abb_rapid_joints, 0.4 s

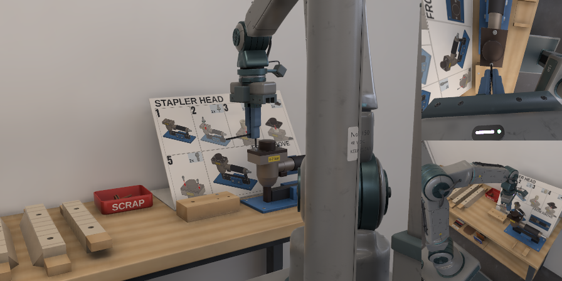R joints 40 10 26 108 -5 63 -113, 466 -124 186, -1 -1 -100, -98 -19 1, 3. Torso joints 416. Camera -392 457 355, 87 -47 -18, -48 -88 -3
MoveAbsJ [39.7,9.9,25.8,108.1,-5.3,63.4,-112.5], vmax, fine, tool0;
g_MoveTo 3.5;
Set_torso [416.1];

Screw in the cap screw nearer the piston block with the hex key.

MoveAbsJ [43.9,9.7,29.5,108.8,-5.5,63.2,-155.3], vmax, fine, tool0;
g_MoveTo 0.3;
